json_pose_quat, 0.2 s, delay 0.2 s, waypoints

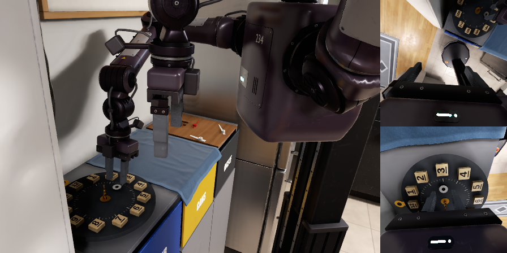R 458 -109 75, 7 11 -99, -84 54 0, 38. L 329 160 342, 0 0 -100, -28 -96 0, 110. Base. Camera 365 605 553, -14 -90 -40, -99 14 5
{"right": {"position": [0.458, -0.109, 0.075], "rotation": [0.059, -0.477, 0.876, 0.032], "gripper": 0.038}, "left": {"position": [0.329, 0.160, 0.342], "rotation": [0.000, 0.990, -0.143, 0.001], "gripper": 0.110}, "base": [0.000, 0.000, 0.000]}

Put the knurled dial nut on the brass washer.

{"right": {"position": [0.457, -0.107, 0.079], "rotation": [0.004, -0.478, 0.878, 0.002]}, "left": {"position": [0.328, 0.160, 0.342], "rotation": [0.002, 0.990, -0.140, 0.002]}}
